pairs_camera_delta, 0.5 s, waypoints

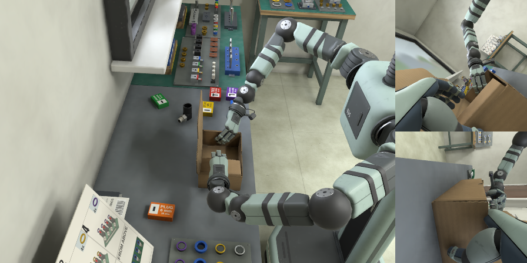R 86 36 1350, -62 69 37, 3 49 -87, 5, tips 11 28 104, 18 45 105, 4 45 106, -11 47 102. L 73 119 1167, -1 17 99, -3 98 -17, 55, tips 13 -6 105, 18 -73 105, 4 -75 105, -11 -72 102. Base. Camera 936, 3 -75 -66

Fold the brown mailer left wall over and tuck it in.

R: position x=-2 y=+9 z=+11 rotation rx=+0.5 ry=-0.5 rz=-0.1 grip=-4 thumb thumb_x=+3 thumb_y=+11 thumb_z=-3 index index_x=-1 index_y=-7 index_z=-3 middle middle_x=+0 middle_y=-5 middle_z=-2 ring ring_x=+0 ring_y=-3 ring_z=-1 | L: position x=+0 y=+6 z=+11 rotation rx=-15.7 ry=-0.2 rz=-0.4 grip=-23 thumb thumb_x=+1 thumb_y=-8 thumb_z=+0 index index_x=+0 index_y=+5 index_z=+0 middle middle_x=+0 middle_y=+5 middle_z=+0 ring ring_x=+0 ring_y=+5 ring_z=+0 | base forward=+0 left=+0 turn_left=+0.0
